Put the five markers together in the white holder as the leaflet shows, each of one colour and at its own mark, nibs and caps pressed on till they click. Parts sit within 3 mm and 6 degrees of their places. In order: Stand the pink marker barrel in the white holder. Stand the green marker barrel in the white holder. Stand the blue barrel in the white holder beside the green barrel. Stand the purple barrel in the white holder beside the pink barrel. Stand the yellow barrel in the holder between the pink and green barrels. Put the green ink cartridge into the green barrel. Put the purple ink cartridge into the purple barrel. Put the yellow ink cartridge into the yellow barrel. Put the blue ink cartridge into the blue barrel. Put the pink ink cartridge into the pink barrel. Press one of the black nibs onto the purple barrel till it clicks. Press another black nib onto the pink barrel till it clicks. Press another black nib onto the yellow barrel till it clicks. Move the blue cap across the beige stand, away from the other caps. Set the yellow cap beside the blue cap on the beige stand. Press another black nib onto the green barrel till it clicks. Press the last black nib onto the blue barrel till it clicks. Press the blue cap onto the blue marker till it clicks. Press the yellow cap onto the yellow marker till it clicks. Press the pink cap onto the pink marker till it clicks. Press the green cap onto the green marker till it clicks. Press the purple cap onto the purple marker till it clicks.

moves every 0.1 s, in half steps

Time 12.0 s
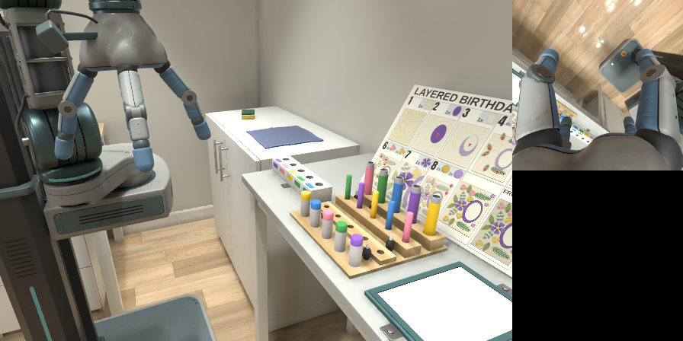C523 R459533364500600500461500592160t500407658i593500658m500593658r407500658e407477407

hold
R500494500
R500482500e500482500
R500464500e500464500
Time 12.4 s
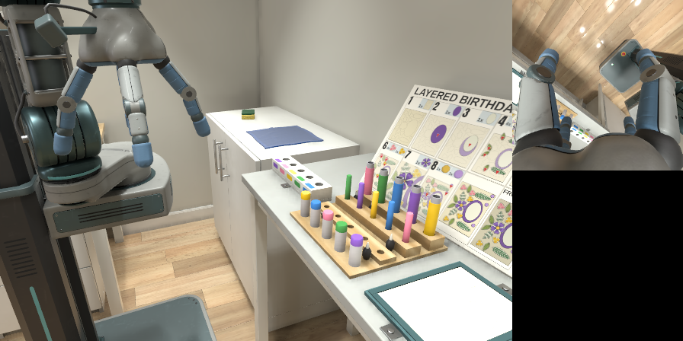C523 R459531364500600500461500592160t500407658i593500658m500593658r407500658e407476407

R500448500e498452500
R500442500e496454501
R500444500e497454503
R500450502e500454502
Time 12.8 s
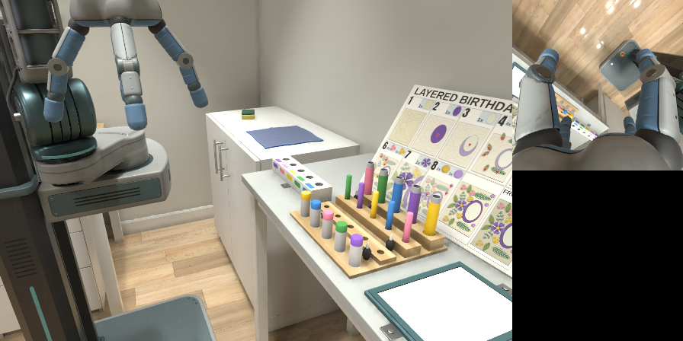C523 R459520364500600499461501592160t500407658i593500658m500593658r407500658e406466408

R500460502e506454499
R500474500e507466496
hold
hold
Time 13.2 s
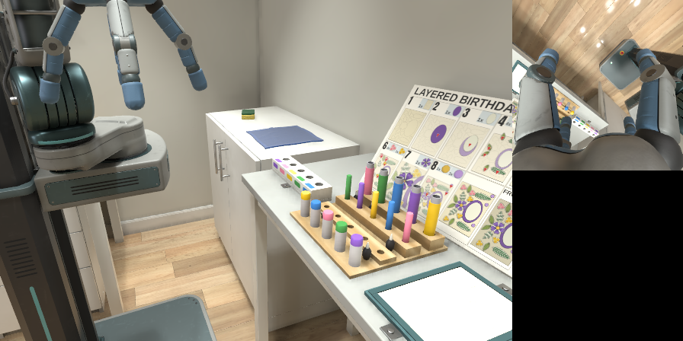C523 R459515364500600500461500592160t500407658i593500658m500593658r407500658e407459407

hold
hold
hold
B502500495
B507500482
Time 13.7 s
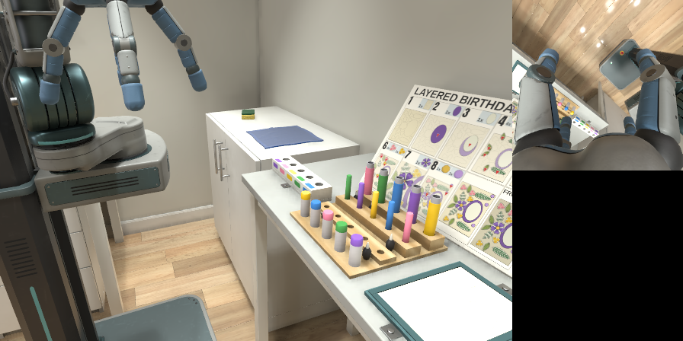C523 R459515364500600500462500592160t500407658i593500658m500593658r407500658e407459407

B513500464
R500500500 B519499448
B522499439
B523499438
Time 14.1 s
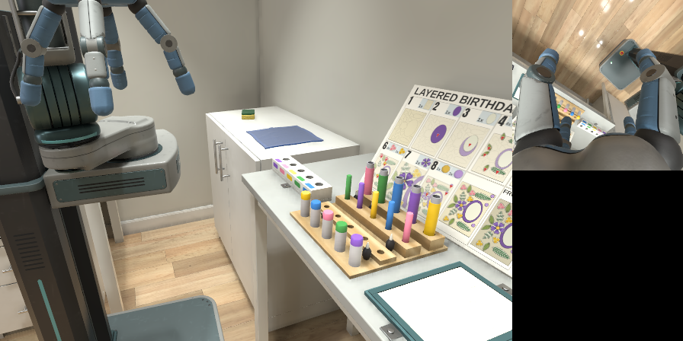C523 R455515359500600500475500597160t500407658i593500658m500593658r407500658e409459409

B521499445
B516499457
R500500500 B510500474
hold
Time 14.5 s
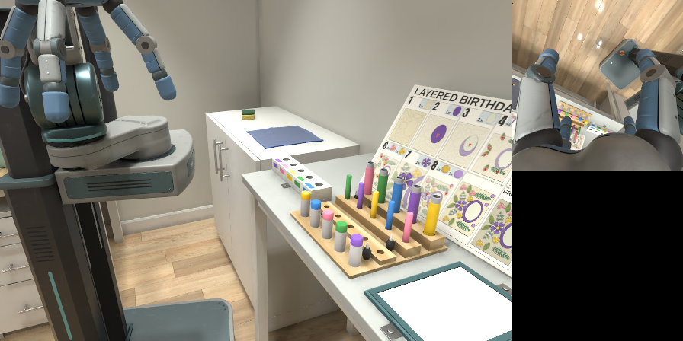C523 R450515355500600500488500599160t500407658i593500658m500593658r407500658e412459411

hold
hold
hold
R503500501
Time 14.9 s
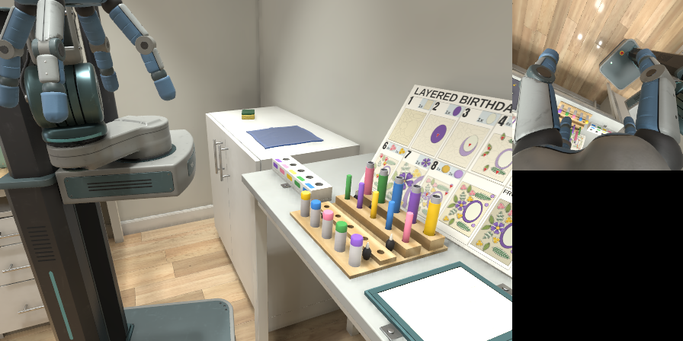C523 R450515355500600500488500599160t500407658i593500658m500593658r407500658e412459411

hold
hold
hold
R511502508t500509500i491500500m500491500r509500500e521502522
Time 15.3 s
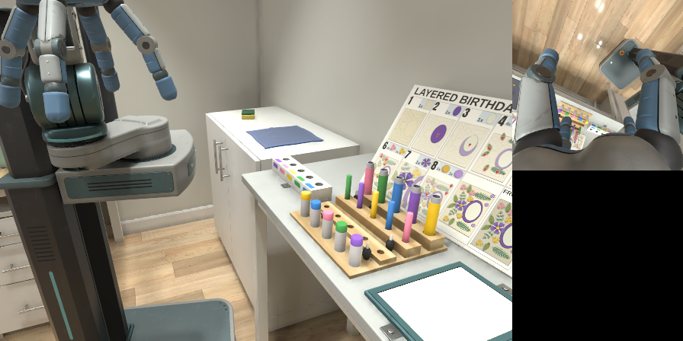C523 R450515355500600500488500599160t500407658i593500658m500593658r407500658e412459411

R525506516t500512500i488500500m500488500r512500500e544508547
R551512534t500511500i489500500m500489500r511500500e563514564
R568516549498502501500t500511499i490500499m500490499r510500499e573520570
R582518562498506501500t500511500i489500500m500489500r511500500e570522569
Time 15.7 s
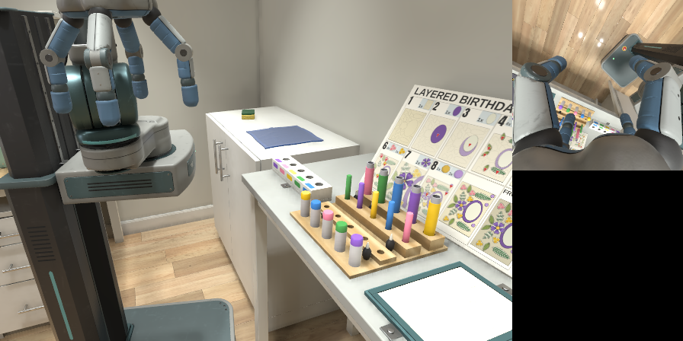C523 R461519363501600500490500599136t500423658i579500658m500579658r421500658e423461422

R590518567500508500500t500511500i489500500m500489500r511500500e552518553
R590518567501510502500t500512500i489500500m500489500r511500500e532512533
R586520565501512502500t500511500i489500500m500489500r511500500e520508516
R590524564500512500500t500511500i489500500m500489500r511500500e520502507
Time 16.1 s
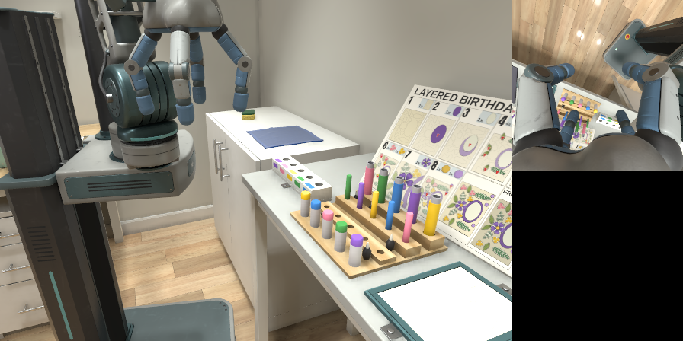C523 R480524376500600500498500600109t500437658i565500658m500565658r435500658e431464429

R590524564500514500500t500512500i489500500m500489500r511500500e525498504
R590524564500514500500t500512500i489500500m500489500r511500500e533496502
R590526564500516500500t500512500i488500500m500488500r512500500
R589526563499516498500t500512500i488500500m500488500r512500500
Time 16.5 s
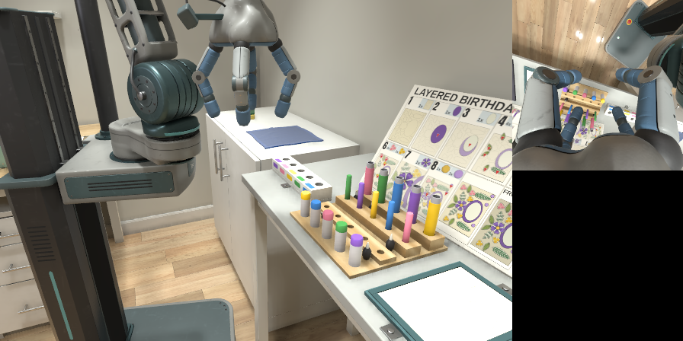C523 R499529390499600500509500600081t500452658i552500658m500552658r448500658e438463429

R589524563501518497500t500512500i488500500m500488500r512500500
R589524563502518499500t500513500i487500500m500487500r513500500
R589526563502518499500t500513500i487500500m500487500r513500500
R592526563501516497500t500512500i487500500m500487500r513500500
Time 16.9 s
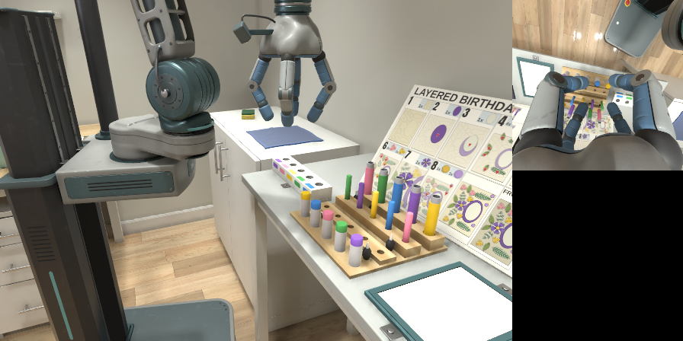C523 R518534403499600500522500598050t500468658i537500658m500537658r463500658e450461429

R590524564501516497500t500506500i487500500m500487500r513500500
R589524563501516497500t500504498i495500498m500495498r505500498
R591526562501516497500t500511495i484500493m500484493r516500493
R591526562501514497500t500504499i494500498m500494498r506500498
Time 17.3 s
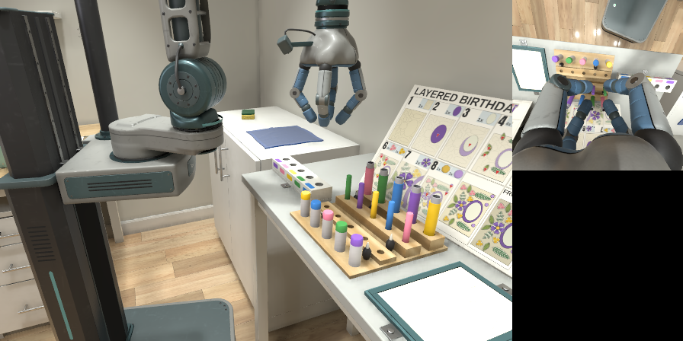C523 R537540417499600500533500594027t500478655i524500655m500524655r476500655e466459431

R591524562500512500500t500508497i486500495m500486495r514500495
R591526562500510500500t500510495i482500492m500482492r518500492
R589530563501508497500t500494502i506500503m500506503r494500503
R582532558501506497500
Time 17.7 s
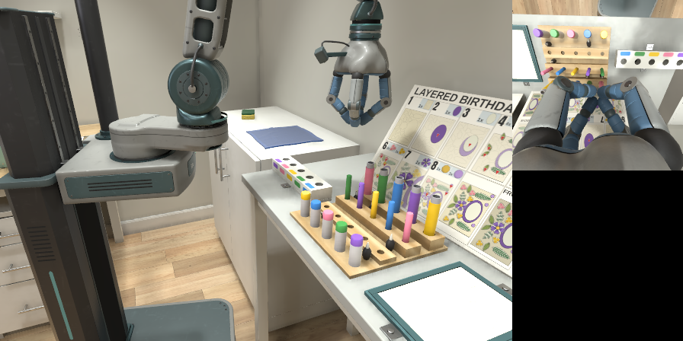C523 R556545430499600499540501592017t500480654i516500653m500516653r484500653e485461435

R573534549501504497500t500489505
R557534537
R540530523i502500501
R523524512
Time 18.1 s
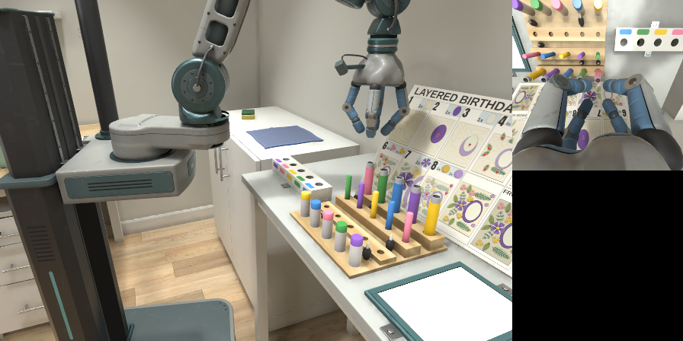C523 R566552438499600499541501591034t500473657i526500657m500526657r474500657e497464439

R509518504
R504510500
R502504499
hold
hold
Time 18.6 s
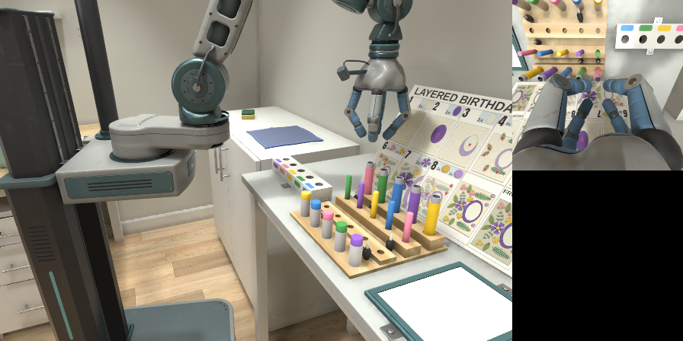C523 R567554438500600500541500591034t500473657i526500657m500526657r474500657e499465439

hold
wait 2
R500512500
R498526501
R497548499
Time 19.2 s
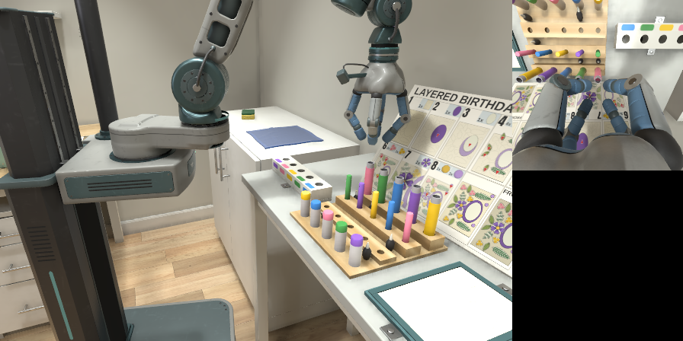C523 R567557438500600500541500591034t500473657i526500657m500526657r474500657e500466439

R497566499
R497574499
R498568501t500505500i496500500m500496500r504500500
R498552501
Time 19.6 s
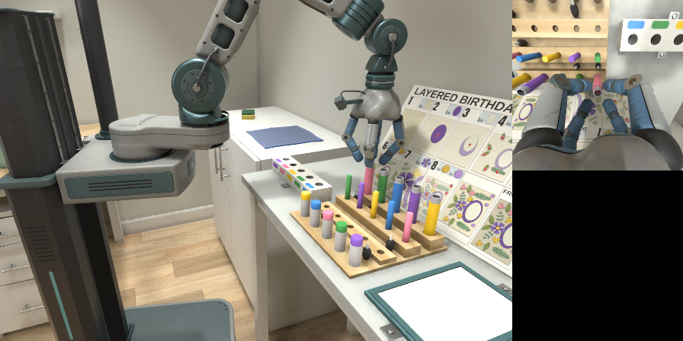C523 R567571438500600500541500591033t500474657i526500657m500526657r474500657e505469439

R500536500t500505500i495500500
R500526500t500505500i495500500m500496500r504500500
R500518500t500505500i495500500m500496500r504500500
R499512498t500505500i495500500m500496500r504500500
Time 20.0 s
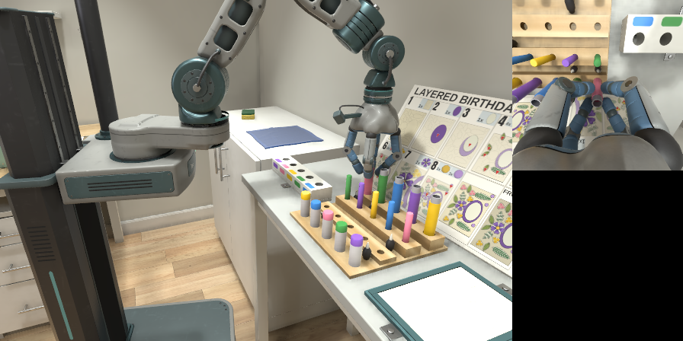C523 R567577438500600500541500591021t500481657i520500657m500521657r479500657e508470439

R500506500t500505500i495500500m500496500r504500500
Rt500503500i495500500m500496500r504500500
Rt500502499i498500499m500498499r502500499
Rt500506496i491500495m500491495r509500495
Rt500511494i485500491m500484492r515500492
